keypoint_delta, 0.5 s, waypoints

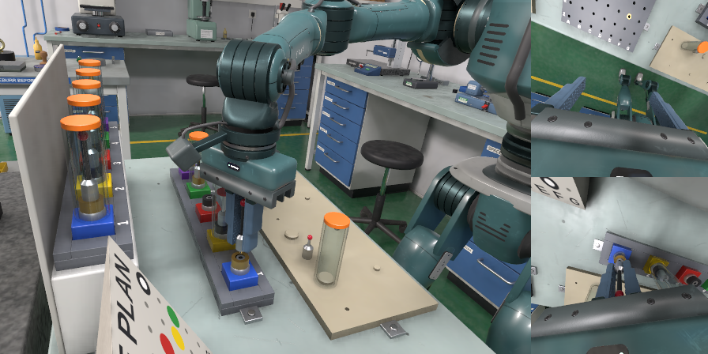R -7 274 402, 0 100 0, -80 0 60, 15. L 337 54 262, 0 100 0, -51 0 86, 110. Base. Camera 1213, 4 42 91, 100 -8 0

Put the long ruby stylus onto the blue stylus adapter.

R500513501496500502503500497 L500500500
